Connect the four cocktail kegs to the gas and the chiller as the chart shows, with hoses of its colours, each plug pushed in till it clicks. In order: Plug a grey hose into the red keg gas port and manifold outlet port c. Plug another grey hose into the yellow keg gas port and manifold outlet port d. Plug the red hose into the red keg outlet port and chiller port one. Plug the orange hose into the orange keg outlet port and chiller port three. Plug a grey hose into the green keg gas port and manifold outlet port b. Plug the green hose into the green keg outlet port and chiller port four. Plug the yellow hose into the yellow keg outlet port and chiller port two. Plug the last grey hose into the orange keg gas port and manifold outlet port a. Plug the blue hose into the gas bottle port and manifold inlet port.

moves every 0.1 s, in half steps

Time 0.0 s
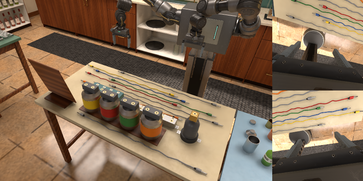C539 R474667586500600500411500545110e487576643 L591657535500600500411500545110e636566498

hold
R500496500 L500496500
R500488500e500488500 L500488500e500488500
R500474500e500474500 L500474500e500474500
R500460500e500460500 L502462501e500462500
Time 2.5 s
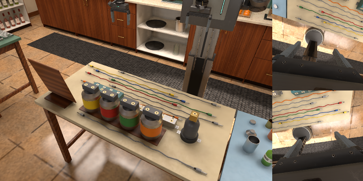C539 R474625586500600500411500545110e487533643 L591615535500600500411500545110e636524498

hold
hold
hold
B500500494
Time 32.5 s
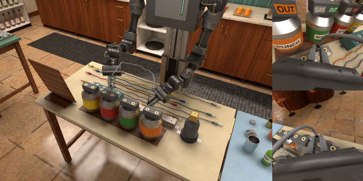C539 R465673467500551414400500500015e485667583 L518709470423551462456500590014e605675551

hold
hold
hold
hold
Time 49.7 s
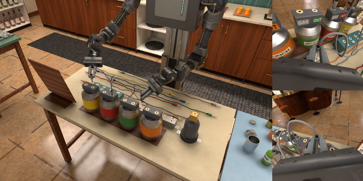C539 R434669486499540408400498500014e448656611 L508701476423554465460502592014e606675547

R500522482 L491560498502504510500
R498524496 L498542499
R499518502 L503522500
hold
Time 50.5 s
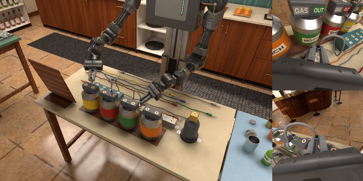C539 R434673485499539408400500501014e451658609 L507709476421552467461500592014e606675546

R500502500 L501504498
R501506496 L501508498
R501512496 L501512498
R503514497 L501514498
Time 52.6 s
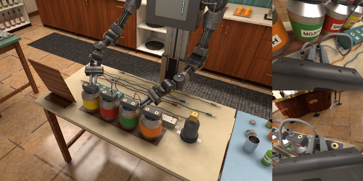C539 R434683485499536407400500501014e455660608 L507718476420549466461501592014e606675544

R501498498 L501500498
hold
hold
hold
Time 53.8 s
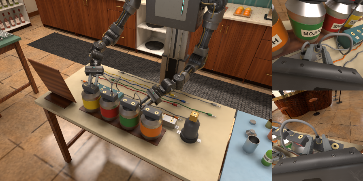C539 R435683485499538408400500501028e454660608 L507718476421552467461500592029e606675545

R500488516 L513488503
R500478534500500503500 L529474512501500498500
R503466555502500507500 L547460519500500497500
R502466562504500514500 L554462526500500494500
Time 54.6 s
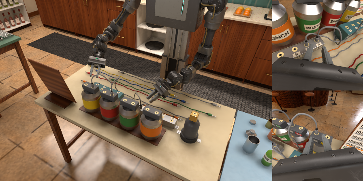C539 R435677500487546412403475501028e452658623 L521712483426559468463503593029e617676552

R499508526518504537500 L526510519499504486500
R499508528520504535500 L527510521497504485500
R495510530521504534500 L529512522496506486500
R494514532522504532500 L530516520496508486500
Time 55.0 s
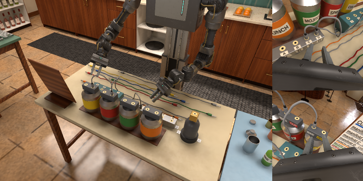C539 R434679505473552419412453499028e452659626 L526714487431566470467508594029e621676554

R491516532525506532500 L531516522495508485500
R491518535526506531500 L533516520493508484500
R489518538528506529500 L536516523492508485500e524498521
R485520545530506526500 L537518524490508484500e527496521
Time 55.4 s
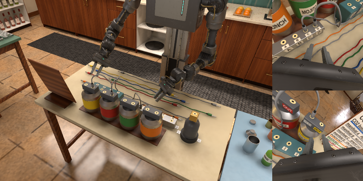C539 R432682512459559431423436491028e453659628 L533717492436571470473516595029e626676556

R482524548532508525500 L540516524489510482500e531496516
R477528554534508521500 L540516521489512480500
R476530559537506518500 L543516518489512480500
R471530562538504514500 L542514515487512478500
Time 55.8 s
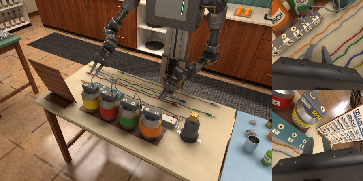C539 R428688523448567448432430478028e449656629 L541720496444577469484527595029e633675559

R468534568539504510500 L544512514487512478500
R467536572539504507500 L543508511488512477500
R465536575541502504500 L543506508488514474500
R462536578541500501500 L541502504489514472500
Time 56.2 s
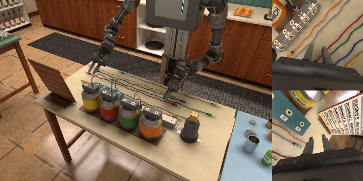C539 R421694537444576468435435461028e450656632 L549722498454582467498536593029e640673558

R462540584542498497500 L540500500492514472500
R463538587539494494500 L537496497494514471500
R464538591539492491500 L535494496496514470500
R466536589538492490500 L532492493499514467500
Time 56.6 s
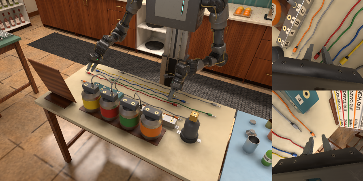C539 R414702555449585487434451442028e466665634 L557721497468589467514539591029e644673551

R467534588537490487500 L531490492502514467500
R470534585536486486529 L529490491506516466528
R473534580534484485500 L525490492509516465500
R476532577531484485500 L522490493512516465500
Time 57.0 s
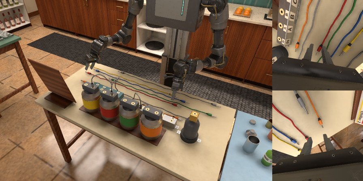C539 R408709571458591504437474427045e475670631 L562719496486595473532530590036e641673544

R480528570529484485500 L521492494513514464500
R483526562525482487500 L518496494517514465500e447506478
R486528559522482487500 L518496494519514466500e447504476
R490532555519484487500 L515502495519514469500
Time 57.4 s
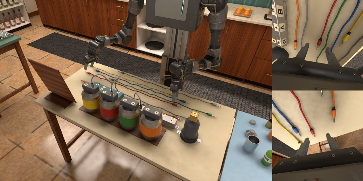C539 R405715584466593514445492417057e477670630 L566718495507599484546511588057e631674541

R492536549516486490500 L514508496517512475500
R494534534511490493500 L510516498510508482500
R496532517 L506522500505504491500
R498522506 L501520498
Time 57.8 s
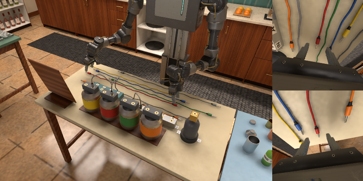C539 R404721590469593518450500414057e475669633 L567722494516598490551500586057e626674538

hold
hold
hold
L502500501
hold
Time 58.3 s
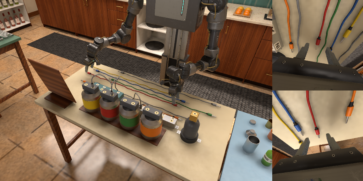C539 R404722590469593518450500414057e474669634 L567722494516598490551500586057e626674538

hold
hold
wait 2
R498512499503500505468 L499512502498500493468
R498524499508500512500 L499524502493500486500
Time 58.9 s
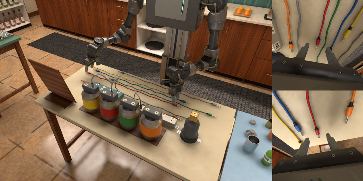C539 R404723589468593518449500414057e473668635 L567723494517598490551500586057e626674538

R498534499511500518500 L497534500489502482500
R498536499510500516500 L496536502489502482500
R497536500507500514500 L499536502492502485500
R499530502505498510500 L500528500495500490500
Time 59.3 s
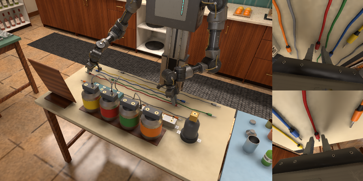C539 R403730589458587525449500414025e462662641 L567730494529594483551500586025e625673529

R499520502503498505500 L501520498
R500512500 L502512501
L500506500500500500500
R503502500 L500504500
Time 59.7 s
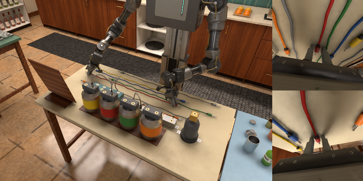C539 R403732590455586526450500413025e459660641 L567733494531593481551500586025e624672528

R503502500500500500500
hold
hold
R501502498500500500475 L500504500500500500475
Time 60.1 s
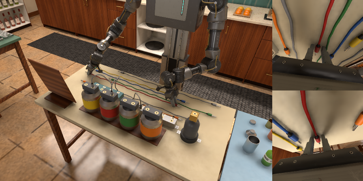C539 R403732590455585526450500413025e459660641 L567733494531593481551500586025e624672528

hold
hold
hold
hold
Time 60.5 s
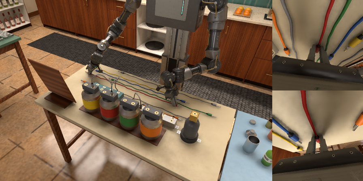C539 R403732590455585526450500414014e459660641 L567733495531593481551500586015e624672528

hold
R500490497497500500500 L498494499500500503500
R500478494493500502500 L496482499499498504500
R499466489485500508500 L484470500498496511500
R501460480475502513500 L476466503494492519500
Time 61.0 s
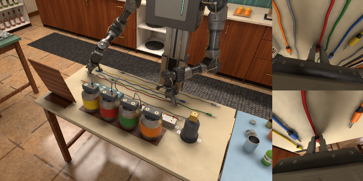C539 R403729589453586522450495414014e460660644 L566730494528594481550502587014e625672528

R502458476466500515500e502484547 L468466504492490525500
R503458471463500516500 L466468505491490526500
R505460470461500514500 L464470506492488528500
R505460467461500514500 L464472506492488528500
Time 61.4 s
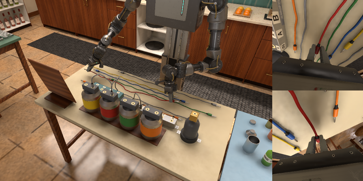C539 R404721583445583502451470418014e459656653 L559723495513597477542515589017e627673530

R509460465458498512500 L459470505494488529500
R511456462458498509500 L457468508492488530500
R514450459458498506500 L451466511492486530500
R517446456459498505500 L450466512492486530500
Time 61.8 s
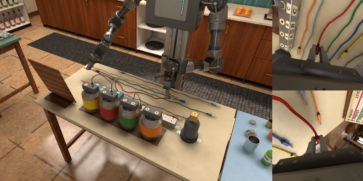C539 R406712576440577479454445430014e458650660 L551717497496596473530527591014e628673530

R522442450459496502500 L446464514494486532500
R524438444459496499500 L440460514493486533500
R529434438460496495500 L435458518493486533500
R536430433459496489500 L431456519494488534500
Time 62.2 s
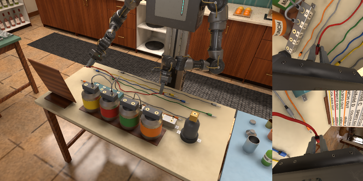C539 R411700566441569458455428447014e460650664 L539709500479592466514537592014e628670522

R540428426461496485500 L428458523495488533500
R542428423463496482500 L424458524498486533500
R546432421466496479500 L425462523500488531500
R549432415467496474500 L424464524500488531500
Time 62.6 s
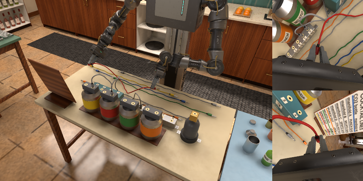C539 R419686551449562440447423465014e458651661 L525701504462584462497540592014e621665508

R553434411471498470500 L425468523498488530500
R553440411473498467500 L426470518499490528500
R553446408476498466500 L425476517502490528500
R554452407477498465500 L427480514502492528500
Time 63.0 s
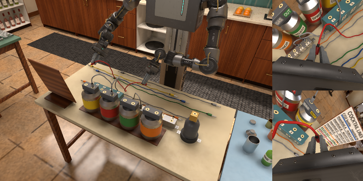C539 R429674533462558428432430479014e450651649 L510695508450575458482539590014e605654494

R552456405480500462500 L427482511503492527500
R550464405481500460500 L428486507503492527500e446488504
R549468403484502460500 L426490503505492528500e451496514
R548474401487502460500 L429494497505494528500e460498516
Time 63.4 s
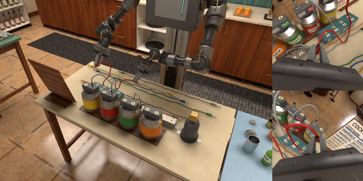C539 R439666515477556421416447487014e444652630 L496693510439566456470532590014e594651494

R545480402487502460500 L429496494506496529500
R544486403488502458500 L430500490506496529500
R540494405490504460500 L430504487507496532500
R537498405493504459500 L431508483510496535500
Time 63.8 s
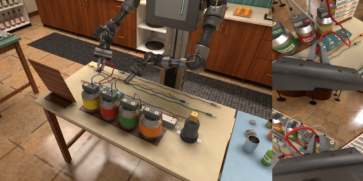C539 R447663495490555417405471492014e447654611 L482693508429555457462521590014e588652499

R533508407494504461500 L432514478511498536500
R527516413494504464500 L437518475513500537500
R521530426496502470500 L447530476510500532500e480510530
R515540442497502479500 L459540480509500523500
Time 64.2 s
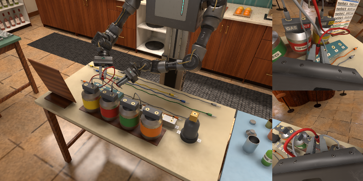C539 R453667478502553415400496495014e453656596 L469696503418540460458504590014e584655505

R506540468 L478538489505502512500
R501534490 L493530496
R500520503500500500500 L502518501500500500500
L502508501
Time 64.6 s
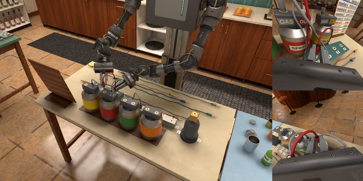C539 R454673474504552415400500495014e456658594 L466702502415536461458500591014e582656509

hold
R498500499
R498500499
hold
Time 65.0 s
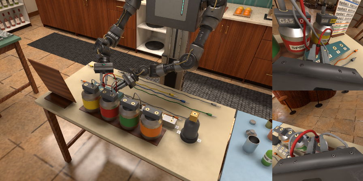C539 R454673474504552415400500495014e456658594 L466703502416536461458500591014e582656509

L500500500499500502500
L498498499496500507500
L497498500494500513500
L496498499490500521500
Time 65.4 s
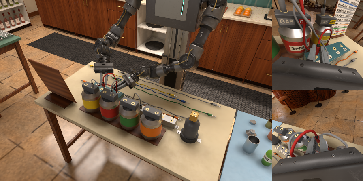C539 R454673474504552415400500495014e456658594 L466703502414532460458500591014e582657511

L496498499488500526500
L496498499487500528500
L496496499488498526500
L497498500490498521500
